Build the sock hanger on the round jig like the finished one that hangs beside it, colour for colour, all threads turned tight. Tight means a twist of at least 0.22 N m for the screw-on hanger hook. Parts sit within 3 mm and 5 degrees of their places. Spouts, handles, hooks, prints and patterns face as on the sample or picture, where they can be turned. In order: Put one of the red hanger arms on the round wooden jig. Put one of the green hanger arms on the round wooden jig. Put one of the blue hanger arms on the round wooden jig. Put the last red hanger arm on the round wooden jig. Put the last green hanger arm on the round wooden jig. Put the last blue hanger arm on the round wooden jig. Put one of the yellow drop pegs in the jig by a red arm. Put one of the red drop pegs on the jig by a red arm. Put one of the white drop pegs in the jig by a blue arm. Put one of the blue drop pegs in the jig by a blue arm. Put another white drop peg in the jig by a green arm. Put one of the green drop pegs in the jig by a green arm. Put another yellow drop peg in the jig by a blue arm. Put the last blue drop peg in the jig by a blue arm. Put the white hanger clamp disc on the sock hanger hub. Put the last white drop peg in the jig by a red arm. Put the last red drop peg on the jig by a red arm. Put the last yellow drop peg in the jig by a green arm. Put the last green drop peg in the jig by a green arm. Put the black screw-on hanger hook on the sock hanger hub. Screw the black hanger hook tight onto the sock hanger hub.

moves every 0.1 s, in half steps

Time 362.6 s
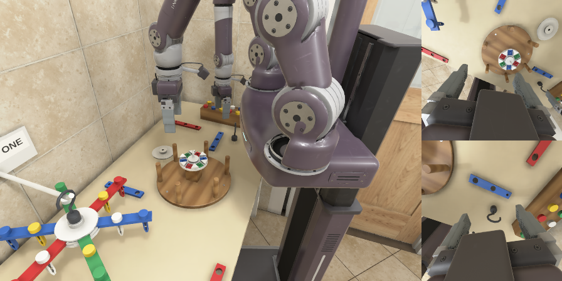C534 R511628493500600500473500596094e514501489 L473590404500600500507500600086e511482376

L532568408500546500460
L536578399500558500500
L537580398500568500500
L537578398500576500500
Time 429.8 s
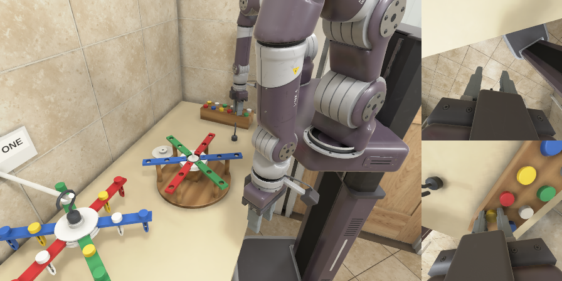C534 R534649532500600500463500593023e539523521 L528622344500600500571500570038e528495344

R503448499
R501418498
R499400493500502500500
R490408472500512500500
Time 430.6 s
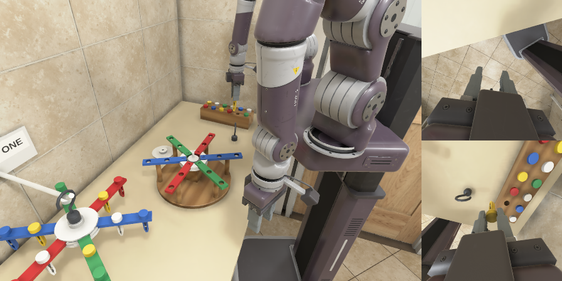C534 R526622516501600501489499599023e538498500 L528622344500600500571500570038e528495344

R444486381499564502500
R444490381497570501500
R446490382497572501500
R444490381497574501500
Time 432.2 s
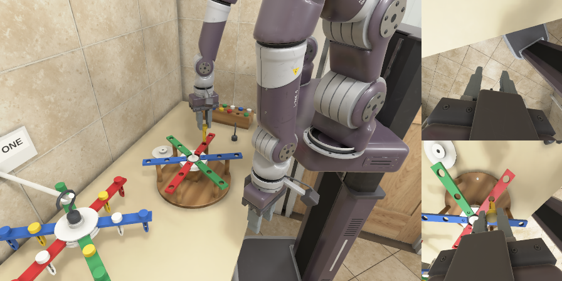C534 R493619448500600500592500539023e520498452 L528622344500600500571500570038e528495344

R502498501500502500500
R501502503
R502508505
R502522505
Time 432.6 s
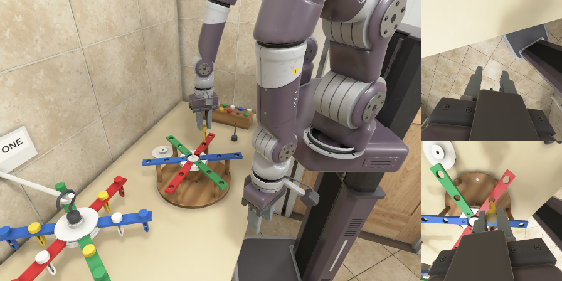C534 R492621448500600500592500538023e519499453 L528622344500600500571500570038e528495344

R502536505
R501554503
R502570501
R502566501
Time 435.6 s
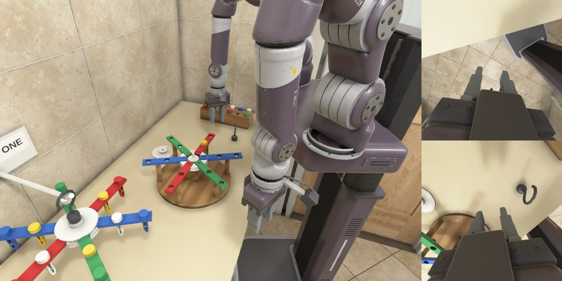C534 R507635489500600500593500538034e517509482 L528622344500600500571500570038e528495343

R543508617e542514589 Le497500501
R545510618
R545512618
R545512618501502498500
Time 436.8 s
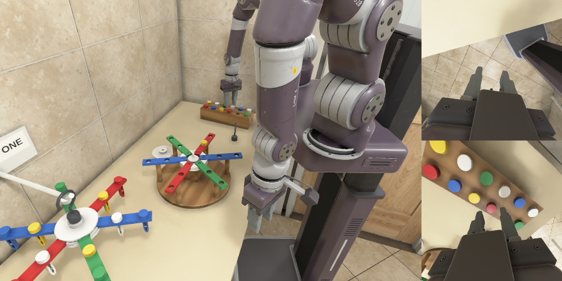C534 R524640537500600500593500537034e537517515 L528622344500600500571500570038e528495343

hold
hold
R502498496
hold
hold
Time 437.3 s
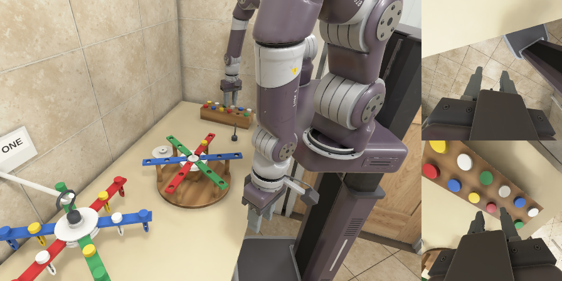C534 R524640536500600500593500537034e537517515 L528622344500600500571500570038e528495343

hold
R501520498 Le484500492
R499538497
R498544499
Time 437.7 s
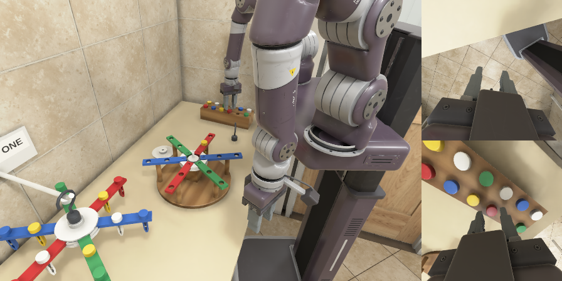C534 R523645536500600499593500537034e535520517 L528622344500600500571500570038e526495342

R501536498
R503518499
hold
hold
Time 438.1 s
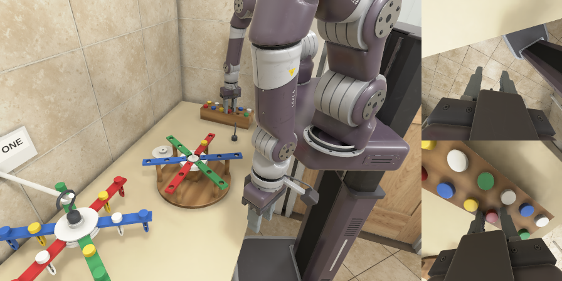C534 R523649536500600500593500537034e534525518 L528622344500600500571500570038e526495342

hold
R501498498500500500466
hold
hold
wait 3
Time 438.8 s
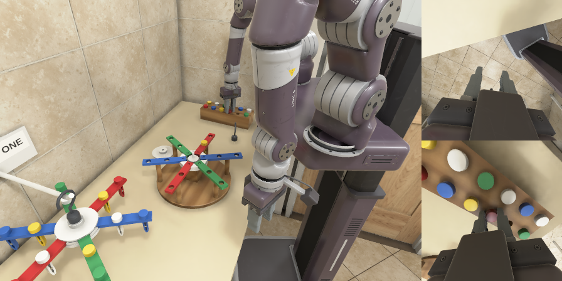C534 R523649536500600500593500537023e534525518 L528622344500600500571500570038e526495342

R500474500
R500446500502500501500
R503418499
R502404492500498500500
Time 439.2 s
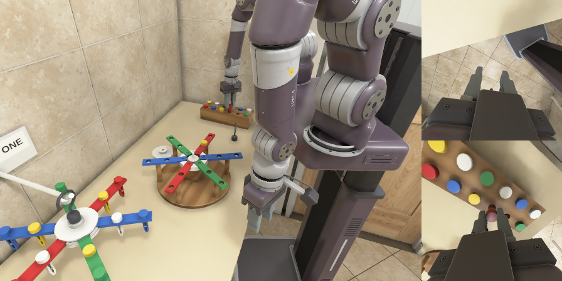C534 R523639536500600501593500537023e536516515 L528622344500600500571500570038e526495342

R494418472498488499500
R485446447498474499500
R473466416498454499500
R465474394497438501500
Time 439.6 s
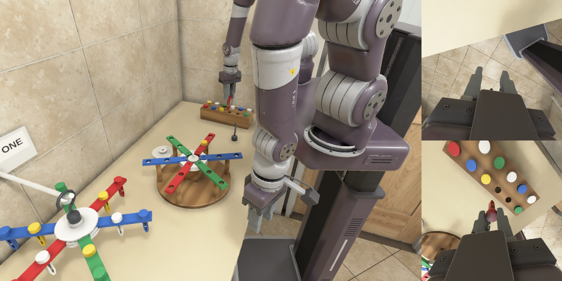C534 R520626526500600501584499554023e536504505 L528622344500600500571500570038e526495342

R462480381497426501500
R463480380497418501500
R465480381497412501500
R464482382497410501500
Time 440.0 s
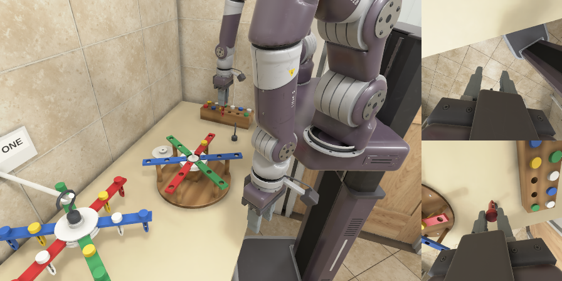C534 R512622501500600501541499591023e530498488 L528622344500600500571500570038e526495342

R462482381497412501500
R462482381497418501500
R463484384497428501500
R466488392497438501500
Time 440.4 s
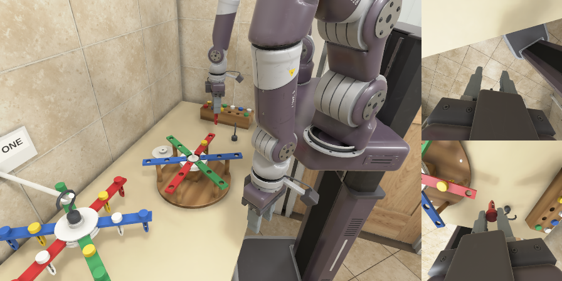C534 R504618476500600501483499599023e526495471 L528622344500600500571500570038e526495342

R474500419497456501500
R485512450498474499500
R494512477
R497504494497496501500
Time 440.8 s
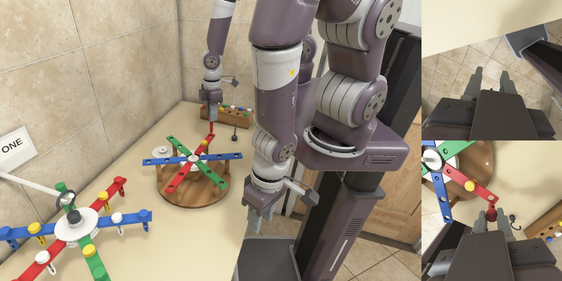C534 R499619464500600501462500592023e523496463 L528622343500600500571500570038e526495342

hold
hold
R501504498
R499514497
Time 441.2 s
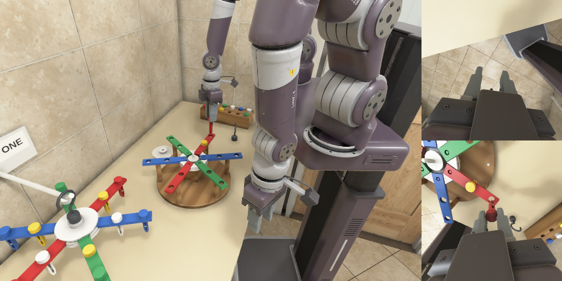C534 R499620464500600500461500592023e522497463 L528622344500600500571500570038e526495342

R501532498
R500548500
R502556501
R502552501
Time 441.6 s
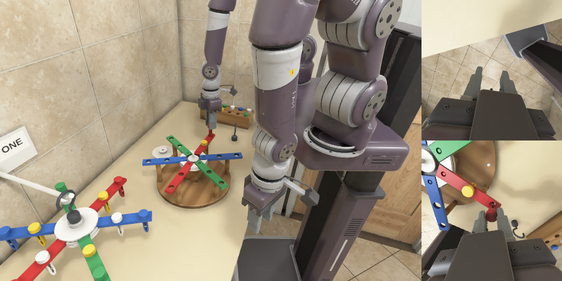C534 R499629463501600500461501592023e516504463 L528622344500600500571500570038e526495342

R502532501
hold
hold
hold
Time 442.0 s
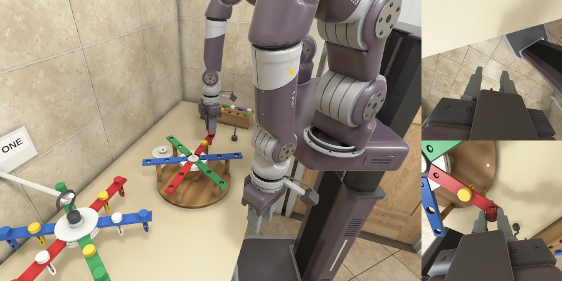C534 R499634463500600500461500592023e514508463 L528622344500600500571500570038e526495342

hold
hold
hold
R501498503
hold
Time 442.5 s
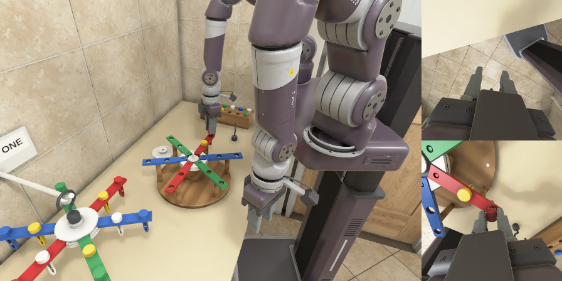C534 R499634464500600500461500592023e514508463 L528622344500600500571500570038e526495342

hold
hold
R502516501
R502530501
R504522502
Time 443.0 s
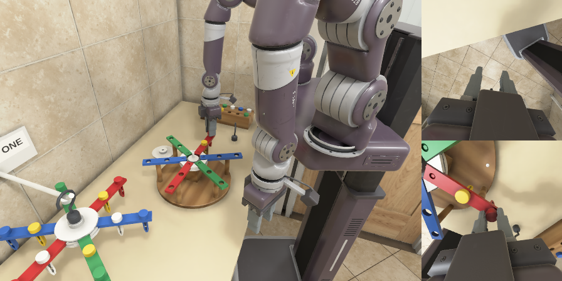C534 R499637464500600500461501592023e512511463 L528622344500600500571500570038e526495342

R502506501
hold
hold
hold
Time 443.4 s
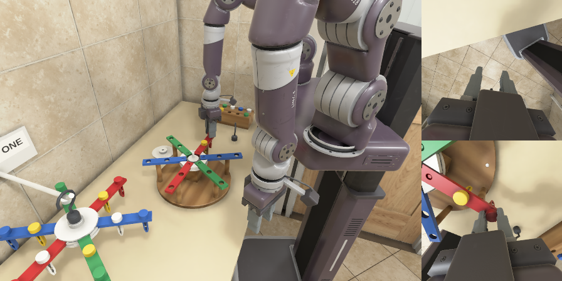C534 R499638464500600500461500592023e512512463 L528622344500600500571500570038e526495342

hold
R502498501500500500511
hold
hold
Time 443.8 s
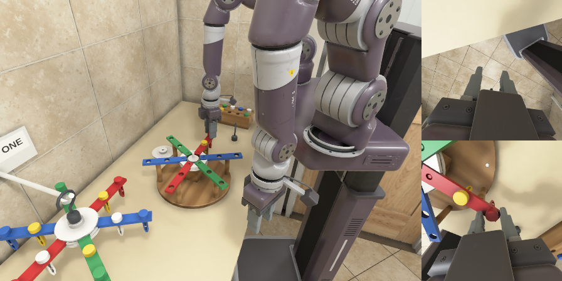C534 R499638464500600500461500592034e512512463 L528622344500600500571500570038e526495342

hold
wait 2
R505480503
R510464512
R529468540
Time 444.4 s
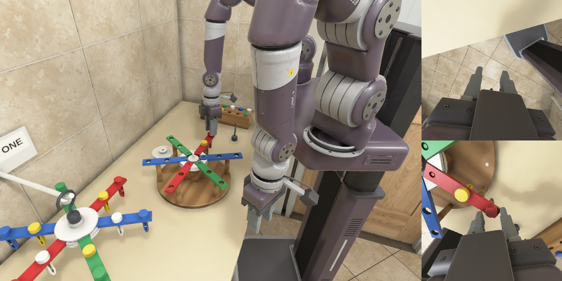C534 R499634465500600500461500592034e514508464 L528622344500600500571500570038e526495342

R551484571e534484556 Le498500499
R567500597500502500500
R574510610
R577514612
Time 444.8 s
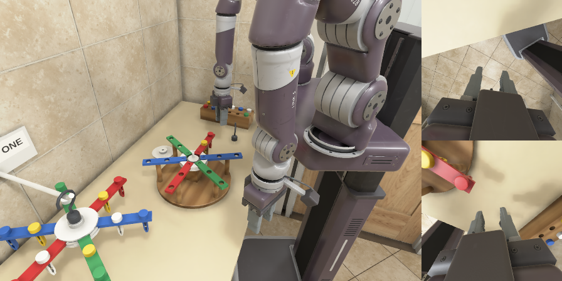C534 R510633480500600500462500592034e521507480 L528622343500600500571500570038e526495342

R578514610
R575510613500502500500
R574508615
R575508617
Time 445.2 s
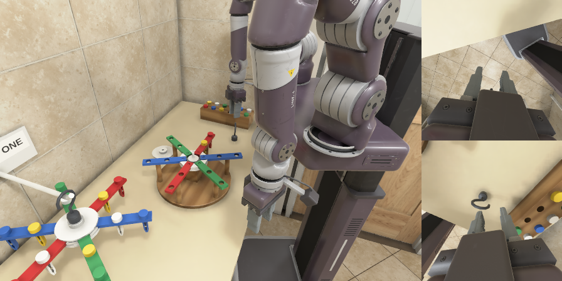C534 R526636504499600499463501593034e532510503 L528622344500600500571500570038e525495342

R574508619
R572508618503502499500
R569508610
R555506589
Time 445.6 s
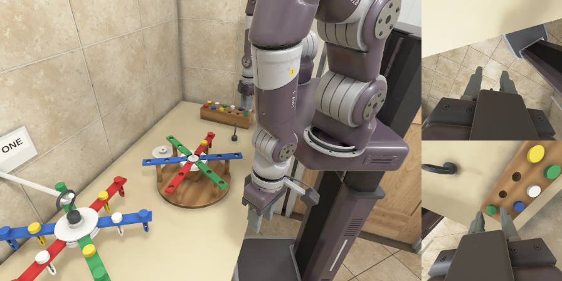C534 R544639530499600499463500593034e547513524 L528622344500600500571500570038e526495342

R539502565
R519498537
Re505502496
Re501500489
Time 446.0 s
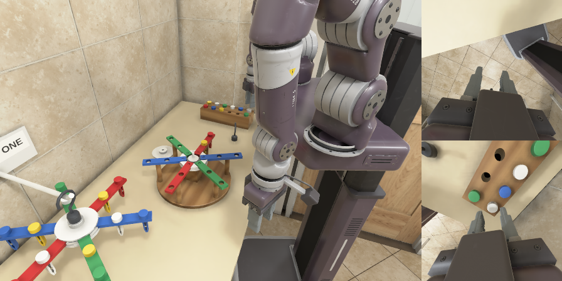C534 R549640538500600500463500593034e552514530 L528622344500600500571500570038e525495342

Re499500488
Re501502489
Re500502491
Re500502491
Re500502491
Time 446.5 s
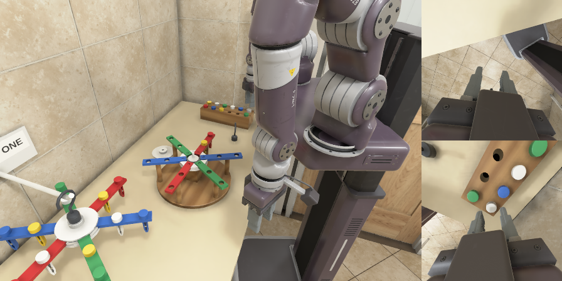C534 R549640539500600500463500593034e552513529 L528622344500600500571500570038e525495342

Re500502491
Re500502491
Re501500489
R501498498e501500489
Re501500489
Re501500489
Re501500489
Re499500488
Re499500488
Re501500489
R501498498500500500500
hold
R500510500
R500530500
R501540498
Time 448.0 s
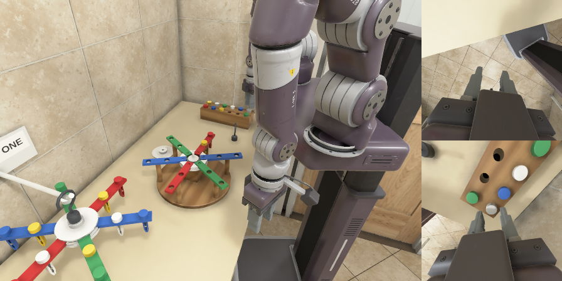C534 R549643539500600500463500593034e551516531 L528622344500600500571500570038e525495342

R501538498
R501526498
hold
R501500498
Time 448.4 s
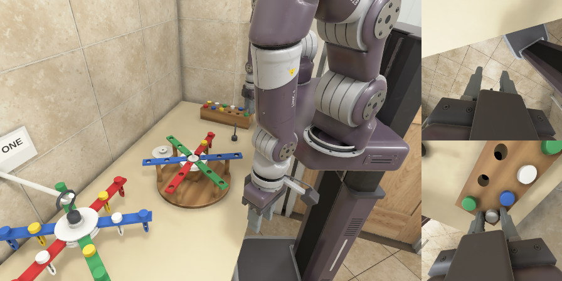C534 R549649539500600500463500593034e551523530 L528622344500600500571500570038e525495342

hold
hold
hold
R501498498502500501466
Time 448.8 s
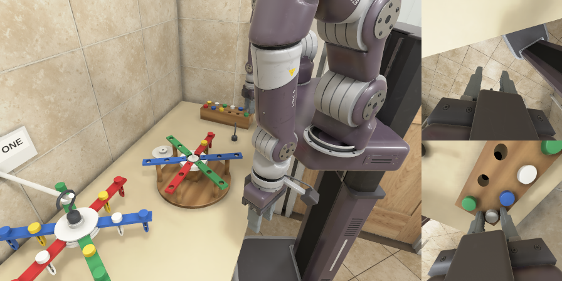C534 R549649538500600500463500593032e551523529 L528622344500600500571500570038e525495342

hold
R501498498500500500500
hold
R500498500
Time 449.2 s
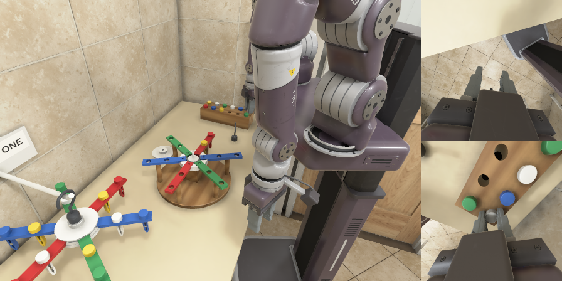C534 R549649538500600501463499593023e552523529 L528622344500600500571500570038e525495342

hold
hold
hold
R501478498
R503458499
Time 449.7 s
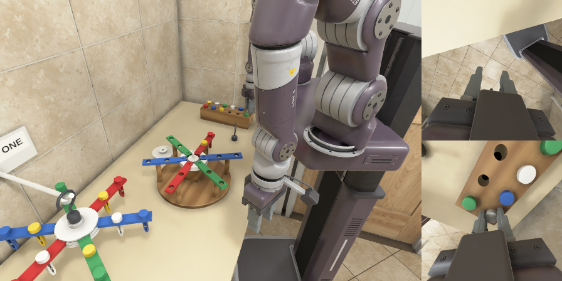C534 R549648539500600501463499593023e552521529 L528622344500600500571500570038e525495342

R503452499
R501456498
R501458498
R502458496
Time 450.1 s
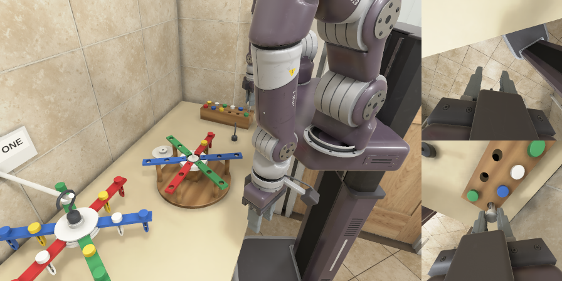C534 R549638539500600501463499593023e552511528 L528622344500600500571500570038e525495342

R500460496
R496456491
R488440476497496501500
R472432454497492501500
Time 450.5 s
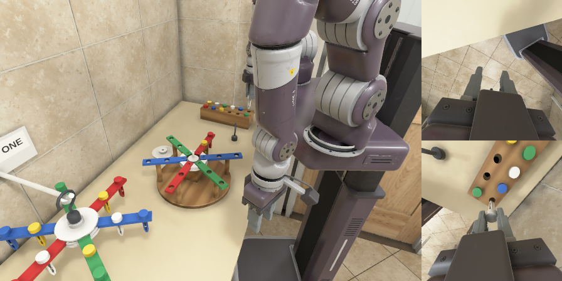C534 R548628537500600501462499593023e552502522 L528622344500600500571500570038e525495342

R454444427499488502500
R440464406499486502500
R433482394498484499500
R432492393498484499500
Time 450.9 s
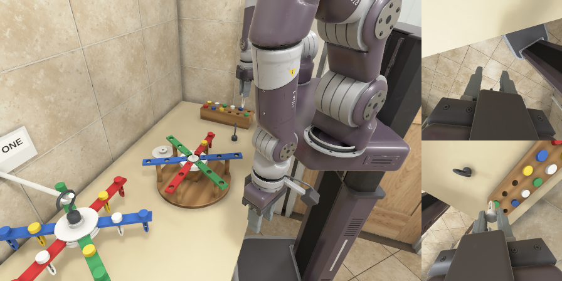C534 R536619518500600501454499589023e541493510 L528622344500600500571500570038e525495342

R436496393500482500500
R441496393500482500500
R445496388497480501500
R451498385497480501500
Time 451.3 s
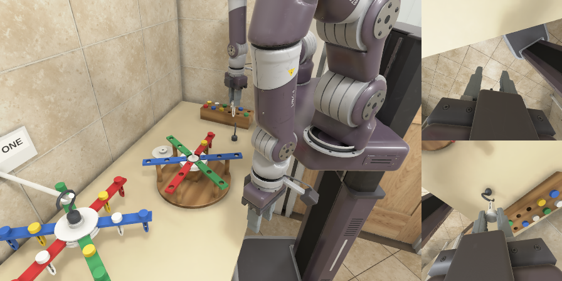C534 R523619495500600501442499582023e525492493 L528622344500600500571500570038e525495342

R458500381497480501500
R463502380497480501500
R468500380497480501500
R473500378499482502500
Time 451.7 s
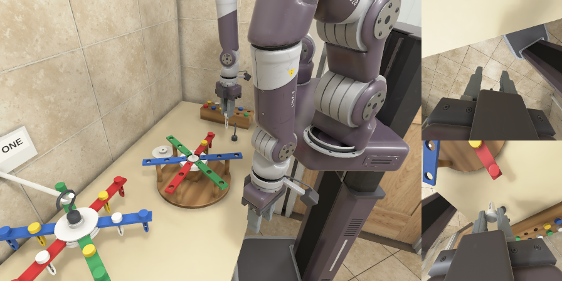C534 R514619469500600501431499572023e516492468 L528622344500600500571500570038e525495342

R476500377499482502500
R477500378497484501500
R478498381496486500500
R477494391497488501500
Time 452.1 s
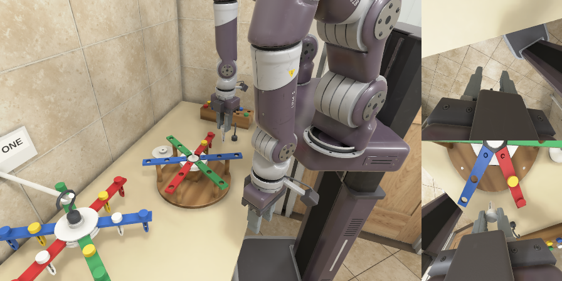C534 R510621444500600501423499564023e516494445 L528622343500600500571500570038e525495342

R481492416
R485492443500496500500
R492494471
R499498493
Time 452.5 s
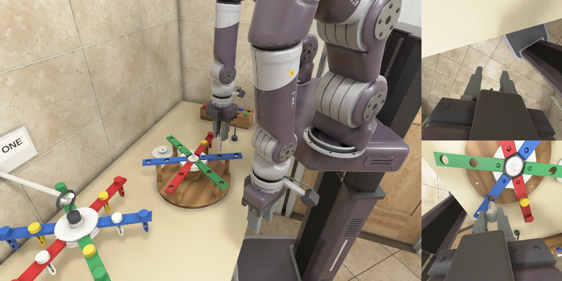C534 R507620430500600500421500561023e519494436 L528622343500600500571500570038e525495342

hold
hold
R500506500
R497516496
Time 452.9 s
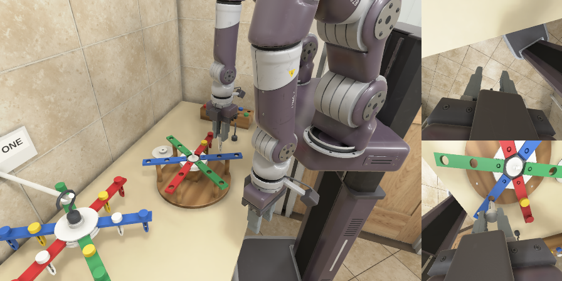C534 R507620430500600500421500561023e519494436 L528622343500600500571500570038e525495342

R499530497
R500544500
R500562500
R502572501
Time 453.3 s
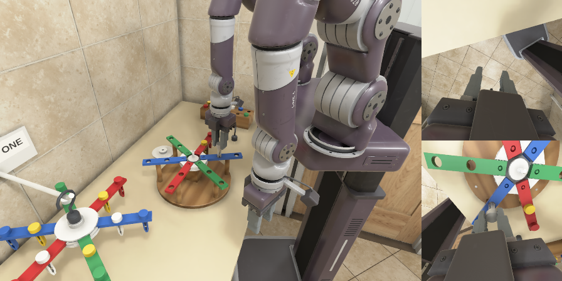C534 R507630429500600500421500561023e512503432 L528622343500600500571500570038e526495342

R503556504
R504532505
R504512502
Re565510531
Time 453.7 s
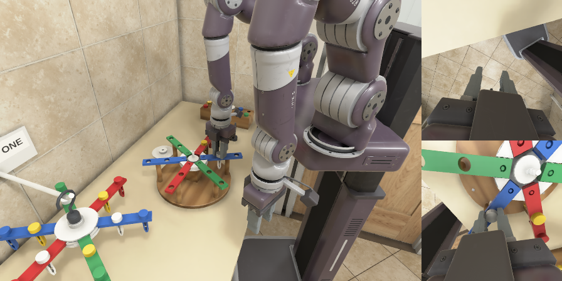C534 R507639430500600500421500561023e508511430 L528622343500600500571500570038e526495342

Re567506532
Re566506534
Re566506534
Re566506534
R503500504
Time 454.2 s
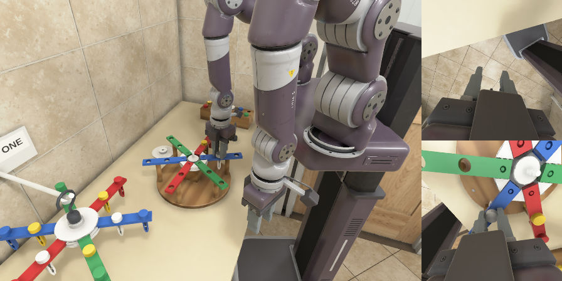C534 R507639430500600500421500561023e508511430 L528622343500600500571500570038e525495342

Re568506535
Re568506535
Re568504533
Re568504533
Re568504533
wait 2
R504498502500500500511
hold
